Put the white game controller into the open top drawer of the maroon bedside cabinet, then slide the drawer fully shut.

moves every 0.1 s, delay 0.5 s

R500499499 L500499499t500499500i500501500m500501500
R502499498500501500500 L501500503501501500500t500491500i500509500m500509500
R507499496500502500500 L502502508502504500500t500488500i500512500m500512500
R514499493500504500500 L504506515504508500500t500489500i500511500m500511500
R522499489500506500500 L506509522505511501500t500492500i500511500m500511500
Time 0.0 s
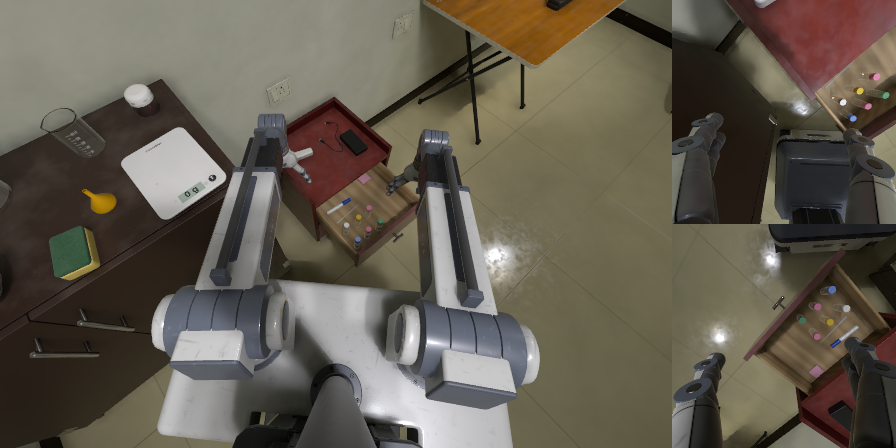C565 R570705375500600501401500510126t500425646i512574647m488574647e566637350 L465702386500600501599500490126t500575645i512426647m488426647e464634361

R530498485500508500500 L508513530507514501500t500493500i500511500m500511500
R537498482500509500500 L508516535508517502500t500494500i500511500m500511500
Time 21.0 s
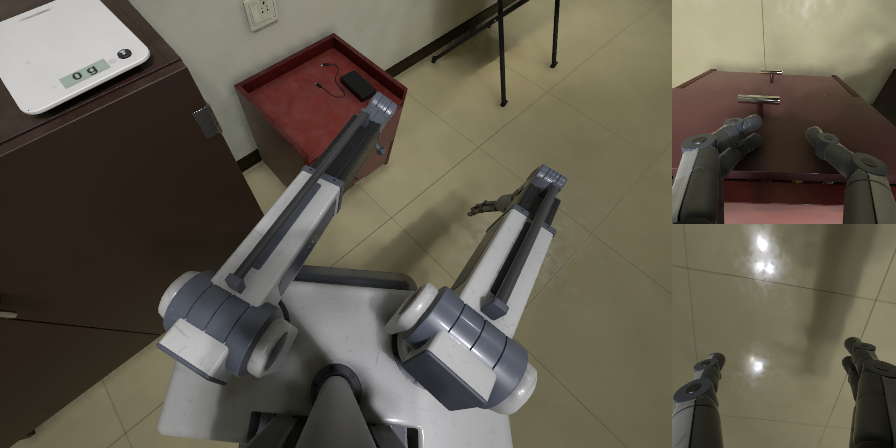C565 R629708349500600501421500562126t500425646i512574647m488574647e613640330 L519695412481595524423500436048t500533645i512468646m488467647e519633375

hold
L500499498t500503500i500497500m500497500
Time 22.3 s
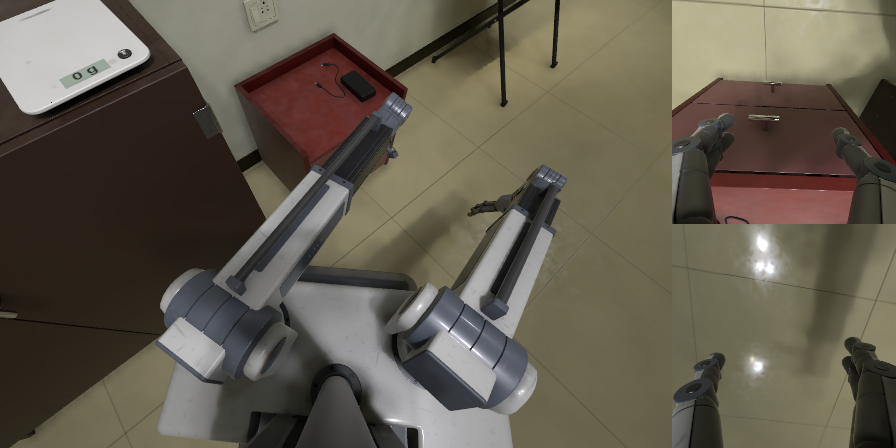C565 R629708349500600501421500562126t500425646i512574647m488574647e613640330 L527687402480595524424500435116t500566646i512434647m488433647e525626367

hold
hold
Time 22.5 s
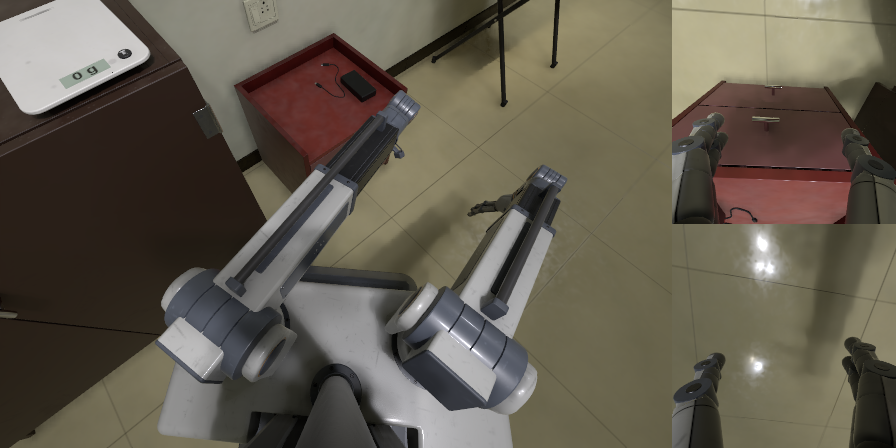C565 R629708349500600501421500562126t500425646i512574647m488574647e613640330 L530684399480595524424500435126t500574646i512427647m488428647e527623364

hold
hold
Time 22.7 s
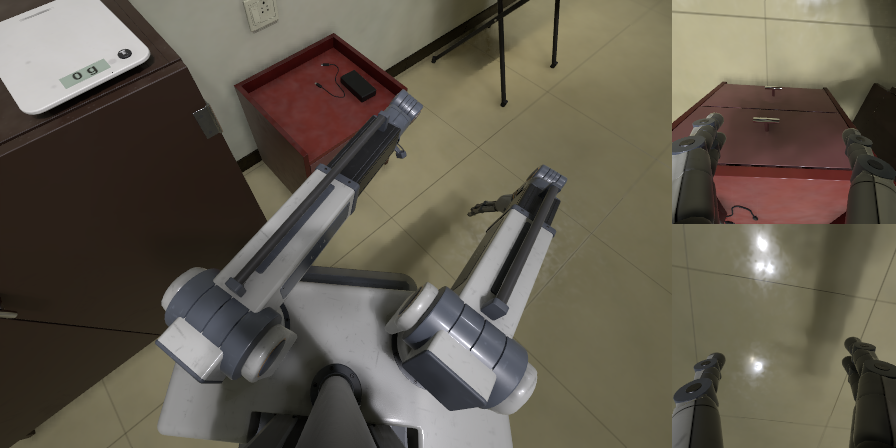C565 R629708349500600501421500562126t500425646i512574647m488574647e613640330 L530683398480595523424500435126t500575646i512426647m488426647e528623363

hold
hold
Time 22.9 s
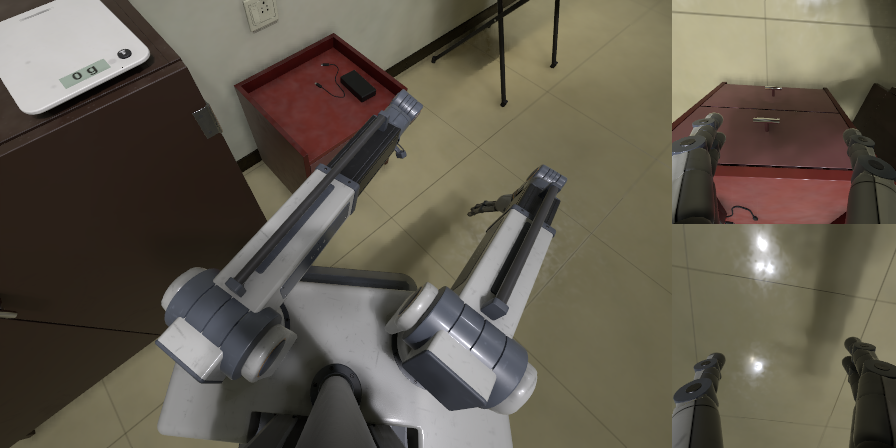C565 R629708349500600501421500562126t500425646i512574647m488574647e613640330 L530683399480595523424500435126t500575645i512426647m488426647e528623364

hold
hold
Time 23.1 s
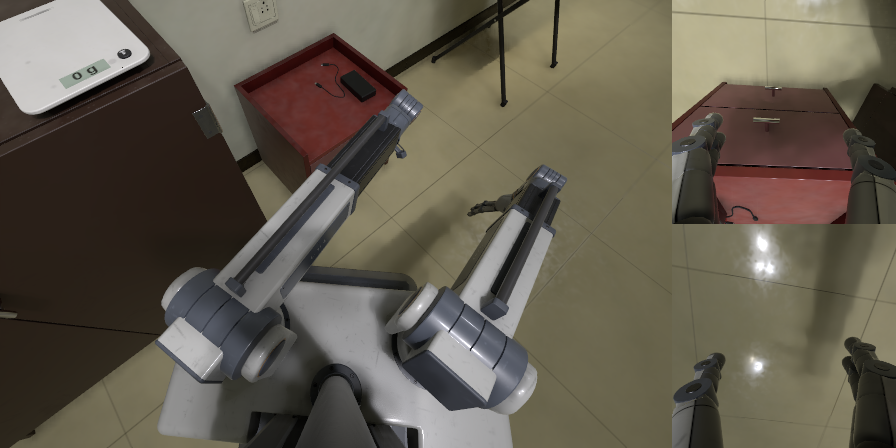C565 R629708349500600501421500562126t500425646i512574647m488574647e613640330 L530683399480595523424500435126t500575645i512426647m488426647e528623364

hold
hold
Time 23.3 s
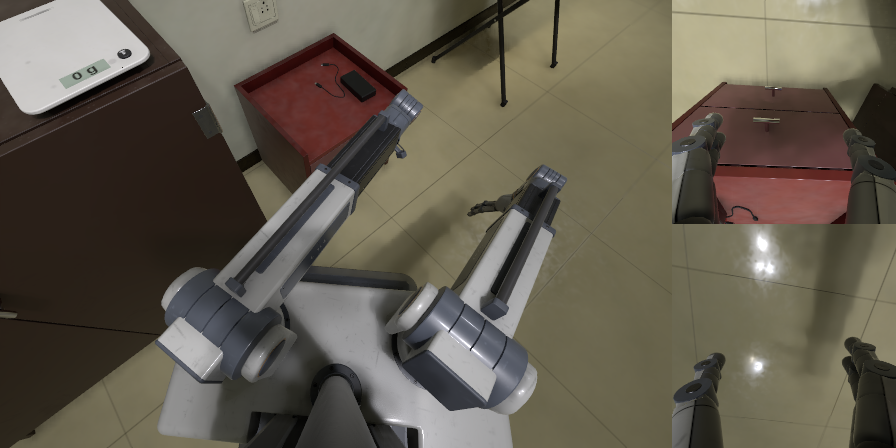C565 R629708349500600501421500562126t500425646i512574647m488574647e613640330 L530683399480595523424500435126t500575645i512426647m488426647e528623364

hold
hold
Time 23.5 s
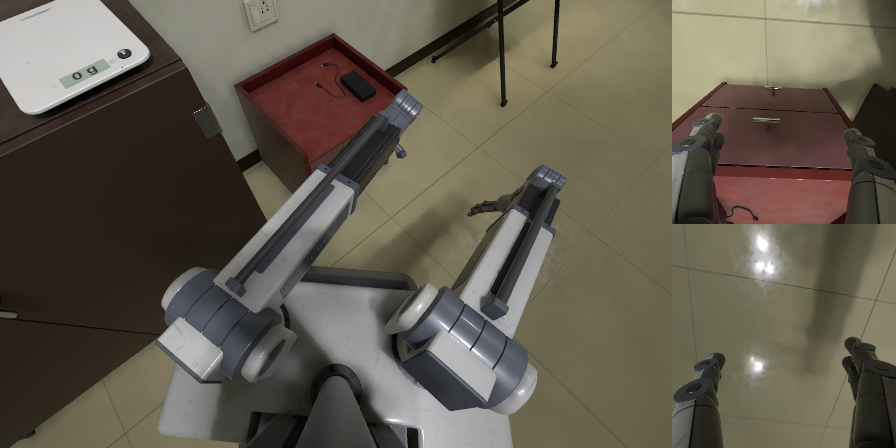C565 R629708349500600501421500562126t500425646i512574647m488574647e613640330 L530683399480595523424500435126t500575645i512426647m488426647e528623364

done
